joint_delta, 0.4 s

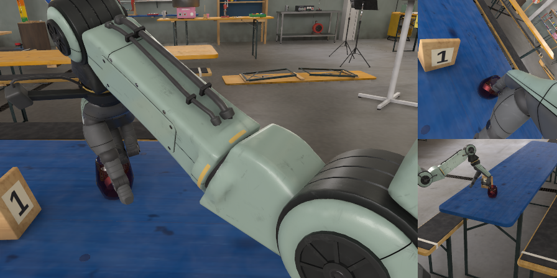R joints -50 32 86 -18 -98 19, 519 450 840, -13 -20 -97, 91 36 -20, 82, tips 19 -13 147, 20 123 149, 8 52 90, -13 49 80. Torso joints 567. Camera 61 302 1116, 91 0 -41, -1 -100 -2

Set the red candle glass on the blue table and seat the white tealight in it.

R500501504502491497501t500500500i501502500m500500499r500500500
